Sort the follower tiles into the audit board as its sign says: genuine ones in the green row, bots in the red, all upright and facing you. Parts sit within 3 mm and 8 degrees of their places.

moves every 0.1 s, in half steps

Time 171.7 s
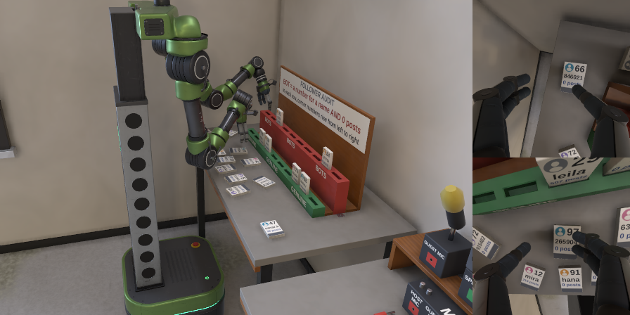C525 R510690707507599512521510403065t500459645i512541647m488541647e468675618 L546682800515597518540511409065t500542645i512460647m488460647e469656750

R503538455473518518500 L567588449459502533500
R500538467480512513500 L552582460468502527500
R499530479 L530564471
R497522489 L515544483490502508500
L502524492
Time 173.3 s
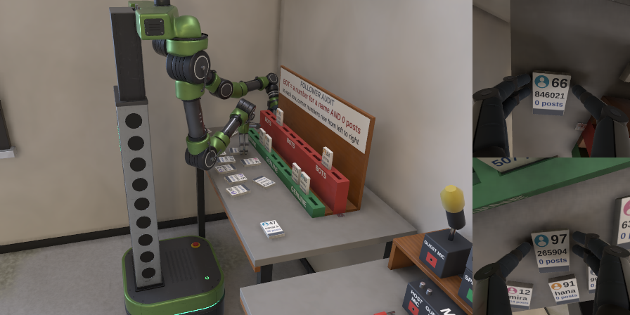C525 R511704702500600499513499401065t500459645i512541647m488541647e468675616 L556704793500600500538500407065t500542645i512460647m488460647e482643755

L499510498
hold
Lm500499500
hold
Li500499500
L499502498500500500500
Rt500504500i500496500m500496500 Lt500496500i500504500m500504500
Rt500505500i500495500m500495500 L497502497t500495500i500505500m500505500
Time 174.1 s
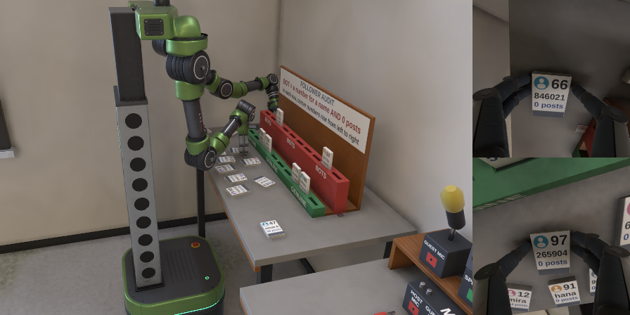C525 R510705702500600499513499401063t500460645i512540647m488540647e467675616 L556705793500600500538500407064t500541645i512460646m488460646e482643755

hold
Rt500505500i500495500m500495500 Lt500495500i500505500m500505500
Ri500497500m500497500 Lt500499500i500501500m500501500
Rt500511498i500491499m500491499 Lt500490498i500507499m500507499
Rt500518496i500486497m500486497 Lt500483496i500513498m500513498
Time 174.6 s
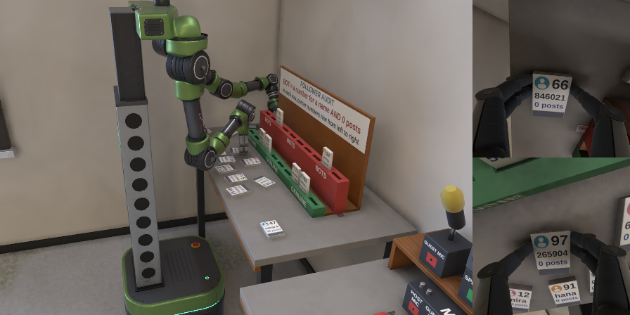C525 R510705702500600499513499401054t500465645i512536647m488536647e467675616 L556705793500600500538500407054t500536645i512464646m488464646e482643755

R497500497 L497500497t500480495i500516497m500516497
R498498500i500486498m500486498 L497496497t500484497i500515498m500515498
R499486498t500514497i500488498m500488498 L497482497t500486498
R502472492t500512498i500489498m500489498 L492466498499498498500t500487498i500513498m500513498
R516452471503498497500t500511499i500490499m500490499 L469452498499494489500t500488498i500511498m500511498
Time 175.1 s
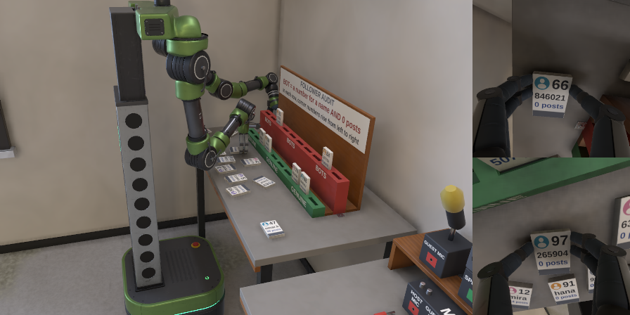C525 R511703702500600499513499401053t500465645i512535646m488535646e467675616 L555702793501600500538500408053t500535645i512466646m488465646e481644754

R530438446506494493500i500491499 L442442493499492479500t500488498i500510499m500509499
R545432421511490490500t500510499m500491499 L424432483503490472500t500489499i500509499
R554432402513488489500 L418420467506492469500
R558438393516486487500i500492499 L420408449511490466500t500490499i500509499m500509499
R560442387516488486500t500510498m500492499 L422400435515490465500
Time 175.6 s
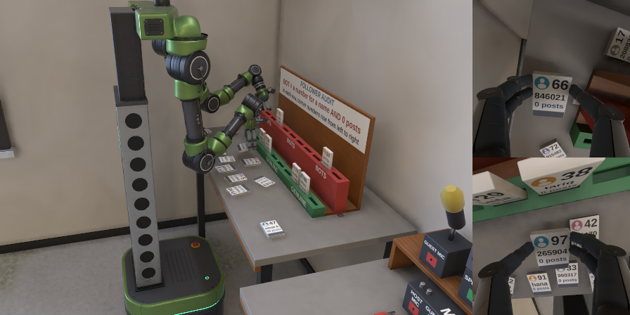C525 R520690685507599508520507402053t500465645i512535646m488535646e466676611 L542688789520598504544495410053t500535645i512465646m488465646e465659746

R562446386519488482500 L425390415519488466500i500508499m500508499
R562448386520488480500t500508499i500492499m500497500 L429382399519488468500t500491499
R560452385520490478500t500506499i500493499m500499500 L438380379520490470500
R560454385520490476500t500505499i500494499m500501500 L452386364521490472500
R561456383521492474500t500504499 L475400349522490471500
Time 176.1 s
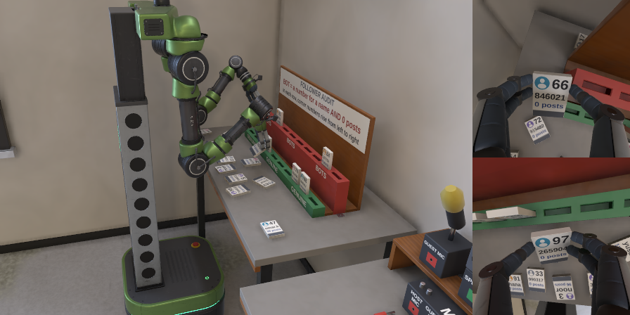C525 R533680663519595523529517406051t500466645i512537647m488532646e461676605 L530665768540589520550498413053t500536645i512465647m488465647e450671730

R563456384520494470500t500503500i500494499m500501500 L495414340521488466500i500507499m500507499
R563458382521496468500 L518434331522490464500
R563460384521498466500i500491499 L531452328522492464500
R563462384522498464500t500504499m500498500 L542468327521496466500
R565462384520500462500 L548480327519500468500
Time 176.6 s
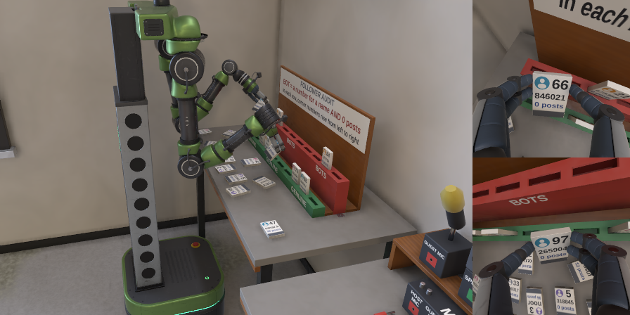C525 R547672641538584538536524410051t500466645i512536647m488531646e460676604 L536654735557574536555499416053t500536645i512465647m488465647e438675714

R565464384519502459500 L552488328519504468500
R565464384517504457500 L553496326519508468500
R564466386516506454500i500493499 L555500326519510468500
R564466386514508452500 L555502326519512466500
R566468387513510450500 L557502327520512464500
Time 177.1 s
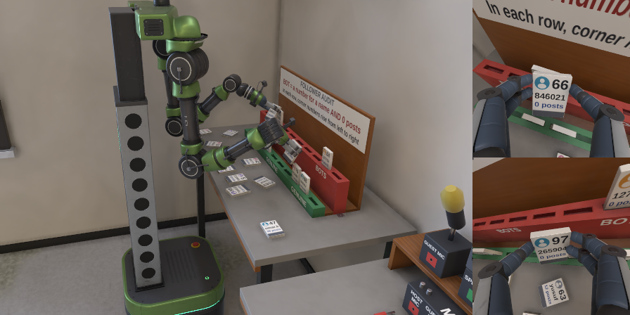C525 R561664618562564546541523412051t500465645i512536647m488531646e463676603 L547653701572555542551499414053t500536645i512465647m488465647e432676708

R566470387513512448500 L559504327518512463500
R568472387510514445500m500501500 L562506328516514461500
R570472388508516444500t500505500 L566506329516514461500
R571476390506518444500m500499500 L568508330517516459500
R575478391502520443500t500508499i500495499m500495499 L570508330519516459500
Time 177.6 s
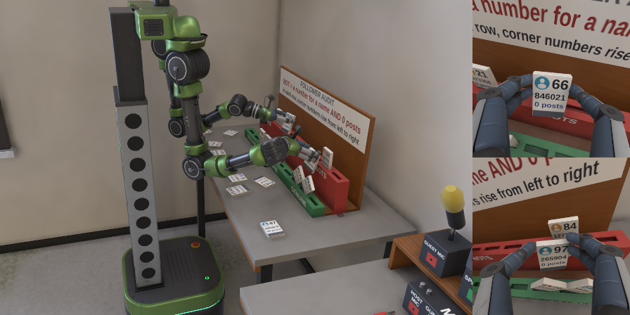C525 R576658596584533543540514409045t500469645i512530646m488532646e468676599 L561654667587529541543497410053t500536645i512465647m488465647e438675703

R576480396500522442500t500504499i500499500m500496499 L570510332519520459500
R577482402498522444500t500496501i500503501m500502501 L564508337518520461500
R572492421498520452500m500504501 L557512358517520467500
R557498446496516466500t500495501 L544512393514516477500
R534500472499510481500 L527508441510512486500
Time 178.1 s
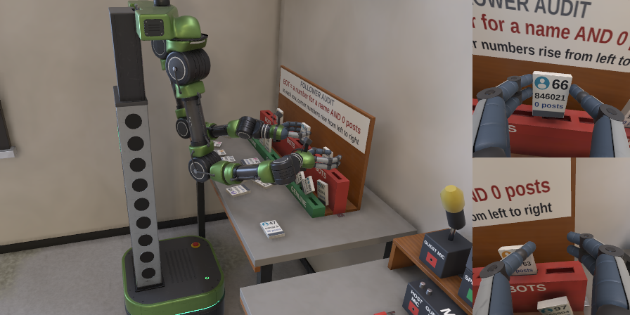C525 R590656579595503531531502405049t500466646i512532647m488532647e474674594 L573655638595503532532499405053t500536645i512465647m488465647e448672692

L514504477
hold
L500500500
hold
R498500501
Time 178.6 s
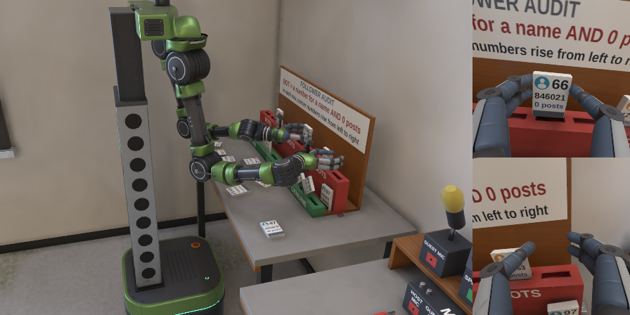C525 R592656578596501530530501404050t500466645i512533647m488533647e475674593 L574655636595501530530500405053t500536645i512465647m488465647e450671690

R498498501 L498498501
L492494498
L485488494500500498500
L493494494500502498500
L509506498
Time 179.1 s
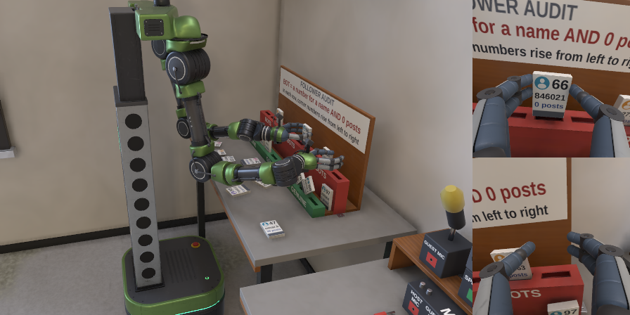C525 R591656578596501530530501404050t500466645i512533647m488533647e475674593 L573654635596501530530500404053t500536645i512465647m488465647e449671690

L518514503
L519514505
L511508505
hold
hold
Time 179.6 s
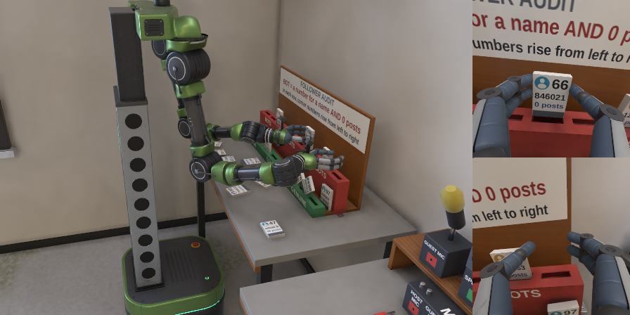C525 R592656578596501530530501404050t500466645i512533647m488533647e475674593 L576657636596500529529500404053t500536645i512465647m488465647e451671690

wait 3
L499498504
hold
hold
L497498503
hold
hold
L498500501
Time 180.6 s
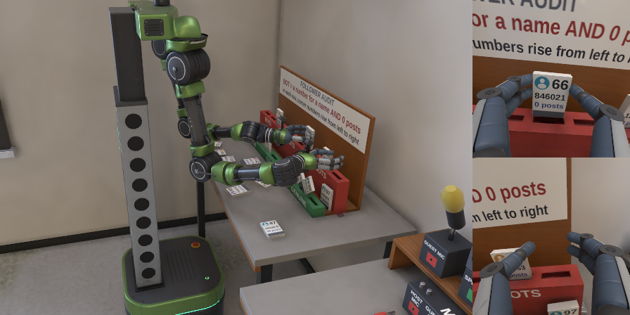C525 R592656578596501530530501404050t500466645i512533647m488533647e475674593 L576657636596500529529500404053t500536645i512465647m488465647e451671690

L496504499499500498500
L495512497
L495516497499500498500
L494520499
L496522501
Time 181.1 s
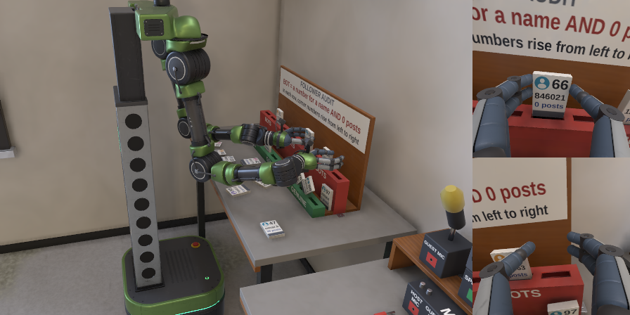C525 R592656578596501530530501404050t500466645i512533647m488533647e475674593 L576660636596500529529499404053t500536645i512465647m488465647e451671690

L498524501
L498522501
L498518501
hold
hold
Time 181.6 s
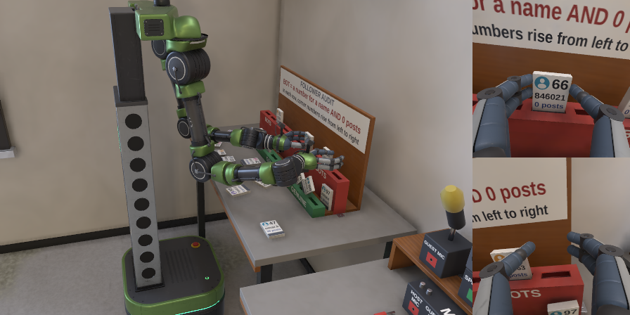C525 R592656578596501530530501404050t500466645i512533647m488533647e475674593 L576664636596500529529499404053t500536645i512465647m488465647e450671690

hold
L498500501
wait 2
R493500496500498500500 L498502501t500494499i500505499m500506499
R485502492500496502500 Lt500498500i500502500m500502500
R473508483497492505500 Lt500501500i500499500m500499500
R461512476496490507500 L496500501t500502500i500498500m500498500
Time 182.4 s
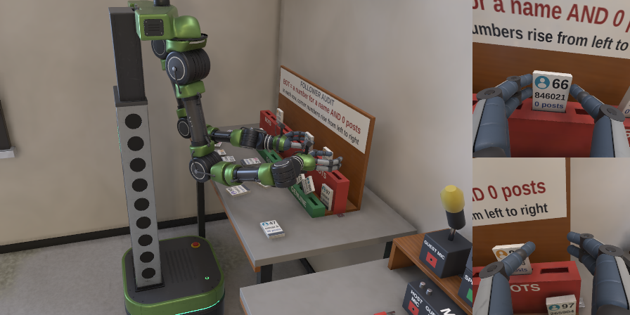C525 R589657576595503532532501405050t500466645i512533647m488533647e475674593 L576664636596499529529499404056t500537645i512464647m488464647e450671690

R456512472494488509500 L484498498t500503500i500497500m500497500
R457512473496488507500 L468492490500500498500t500504500i500496500m500496500
R466508479497492505500 L442484469508496500500t500504500i500496500m500496500
R477504486497494503500 L425474446518494503500
L437466424533490508500
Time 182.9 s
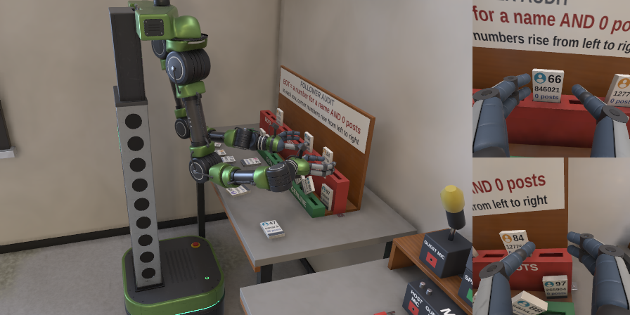C525 R583659572592508538538500407050t500466645i512533647m488533647e475674591 L567662630595499531531505405065t500542645i512460647m488460647e447672690

R492500498 L460464415543490511500
L479470429538492512500
L490480450527496509500
hold
hold
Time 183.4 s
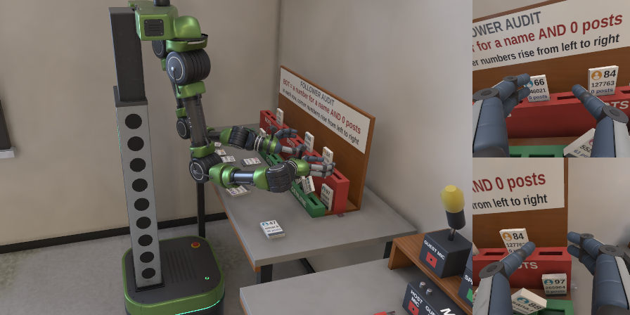C525 R582659572592508538538500408050t500466645i512533647m488533647e475674590 L564657619594497535534525410065t500542645i512460647m488459647e450668681

L496496499502500500500
hold
hold
hold
hold
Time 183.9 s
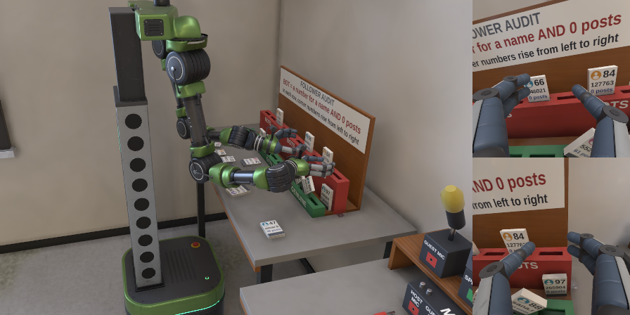C525 R582659572592508538538500408050t500466645i512533647m488533647e475674590 L564657619594497535534526410065t500542645i512460647m488459647e451668681

R497496503
R497496505
hold
hold
hold
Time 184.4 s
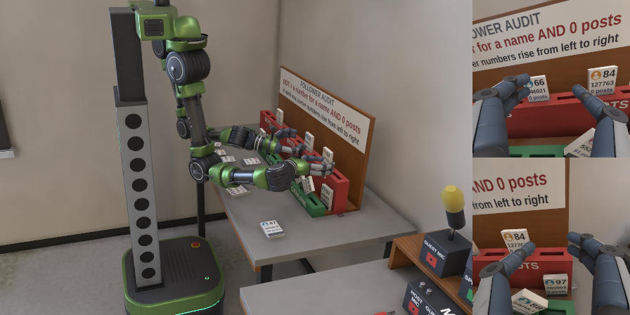C525 R582659572592508538538500408050t500466645i512533647m488533647e475674591 L564657619594497535534526410065t500542645i512460647m488459647e451668681

hold
hold
B498496500
B494485499
B488472498
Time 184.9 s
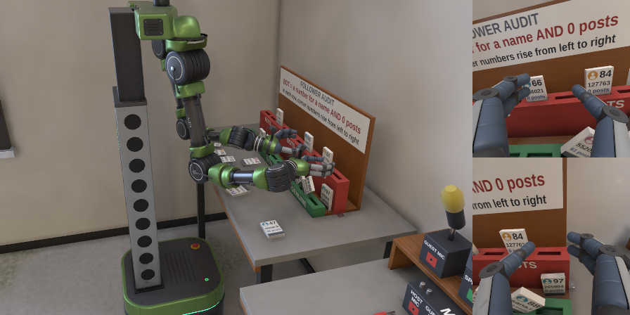C525 R582659569592509538538499408050t500466645i512533647m488533647e474674588 L563657616594498534534526409065t500542645i512460647m488459647e450668678

B485464498
B485466498
B490476498
hold
hold
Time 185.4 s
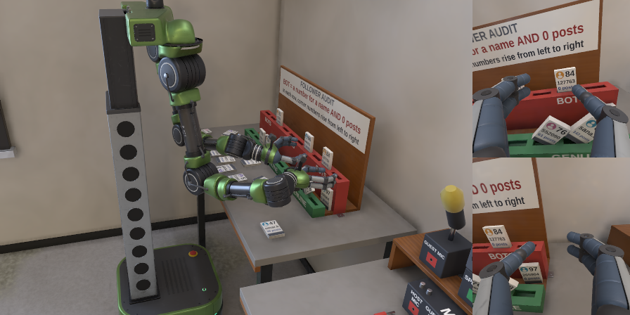C525 R579659552592508538538500407050t500466645i512533647m488533647e472674572 L561657598594497534533527410065t500542645i512460647m488459647e449668663

hold
hold
hold
hold
hold
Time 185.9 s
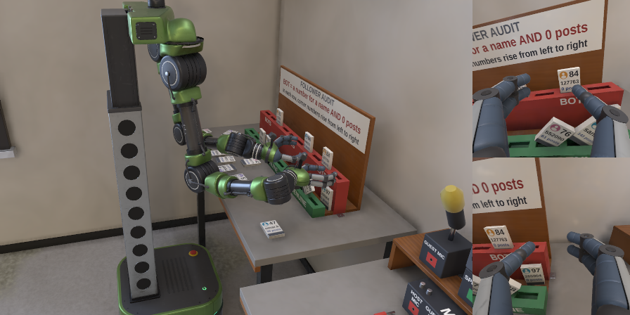C525 R580659553592508537538500407050t500466645i512533647m488533647e473674573 L562657599594497534533526409065t500542645i512460647m488459647e449668663

hold
hold
hold
hold
hold
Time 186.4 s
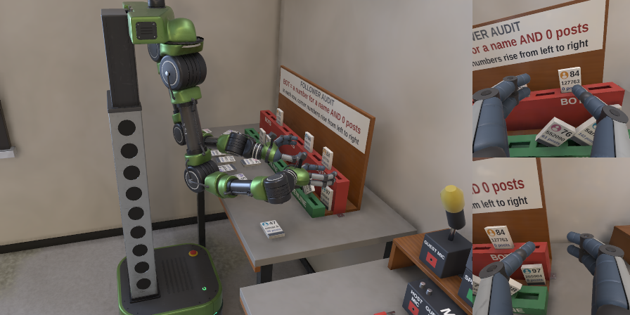C525 R580659554592508537538500407050t500466645i512533647m488533647e473674573 L562657600594497534533526409065t500542645i512460647m488459647e449668663

R501492488500502500500 Lt500501500i500499500m500499500
R503484470500504500500
R511468433500508500500
R519456398500510500500
R524444370500514500500
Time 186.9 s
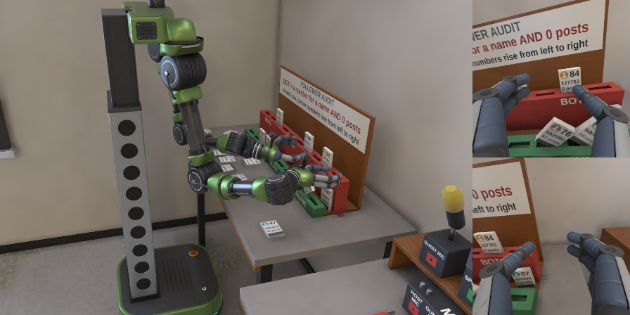C525 R582655542594508534534500406050t500466645i512533647m488533647e476672568 L562657600594497534533526409067t500543645i512459647m488459647e449668663

R527438358500514500500 L498500500
R526436352500516500500 L499510489503500503500
R526436352500516500500 L498524475511500507500
R526434352500516500500 L492554442523498516500
R526434352500516500500 L485584412535496525500
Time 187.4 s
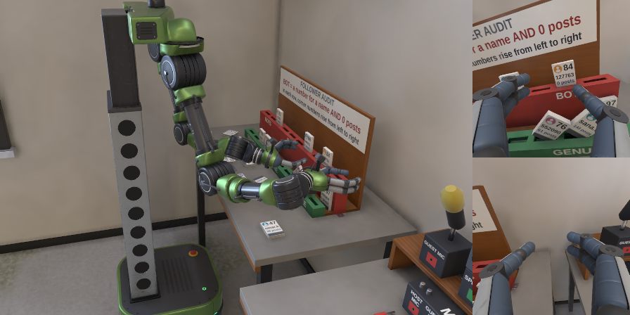C525 R588643513597508524524500403050t500466645i512533647m488533647e487663549 L562663595594500534532534412067t500543645i512459647m488459647e450667661

R527434350500518500500 L474604388547496534500
R526436352500518500500 L467610385554496538500
R523440366498516500500 L475600403557498537500
R521448384498514500500 L490584434552498531500
R514460419 L504556466537500524500
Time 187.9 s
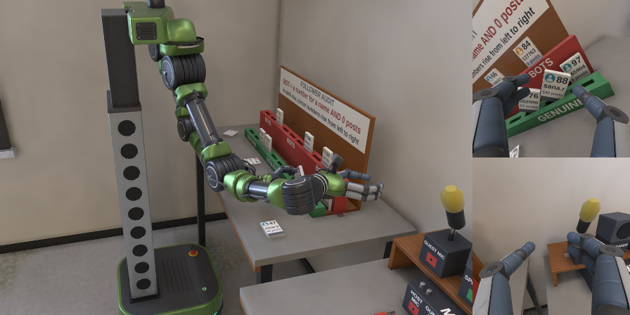C525 R594632485599508514515500401050t500466645i512533647m488533647e494648531 L558683575592507538523569432067t500543645i512459647m488459647e457654641

R508474451500508500500 L513530491
R502484476
L505502503501500502500
hold
L500498502
